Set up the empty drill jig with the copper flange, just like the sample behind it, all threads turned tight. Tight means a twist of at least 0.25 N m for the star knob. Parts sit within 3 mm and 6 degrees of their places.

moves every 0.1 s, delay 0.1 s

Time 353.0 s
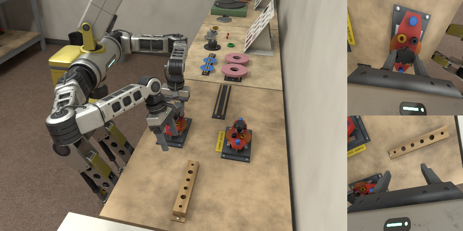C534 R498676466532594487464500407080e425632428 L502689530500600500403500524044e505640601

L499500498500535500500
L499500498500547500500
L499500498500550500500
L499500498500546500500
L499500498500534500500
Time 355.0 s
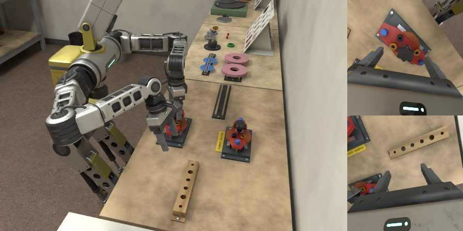C534 R498676466532594487464500407080e425632428 L502684529500600500473500596110e505637601

L507480524496487497500
L508485529495484496500
L509489531495483495500
L510492530495483495500
L510493530495483496500
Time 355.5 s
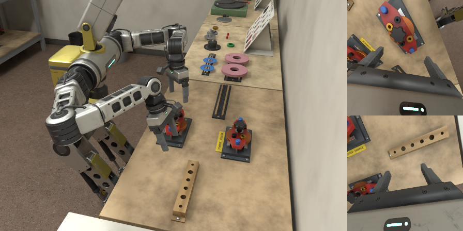C534 R498676466532594487464500407080e425632428 L506674543508599492450511586110e505633617

L509493531495483496500
L509493531496483495500
L510494530496483495500
L510494530495484496500
L509494529495485496500
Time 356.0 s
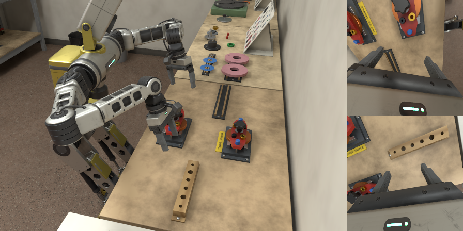C534 R498676466532594488464500407080e425632428 L512670560521597488427524564110e500633637

L506495522497488497500
L504497513498493498500
L502499506499497499500
hold
hold
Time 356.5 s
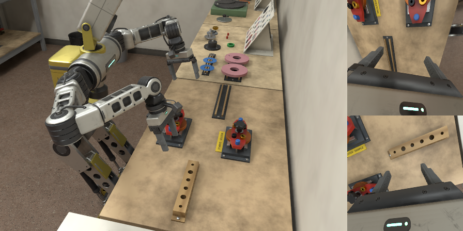C534 R498676466532594487464500407080e425632428 L515668570528595486418531547110e495634647

hold
hold
hold
hold
hold
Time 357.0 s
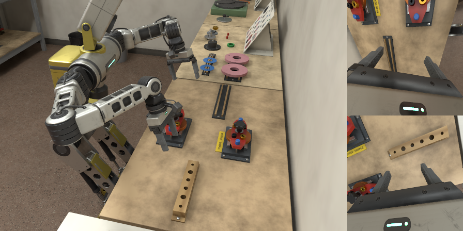C534 R498676466532594487464500407080e425632428 L515668570528595486418531547110e495634647

hold
hold
hold
hold
hold
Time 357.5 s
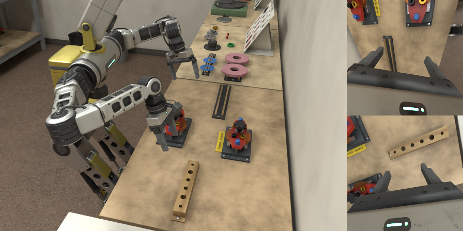C534 R498676466532594487464500407080e425632428 L515668570528595486418531547110e495634647

done
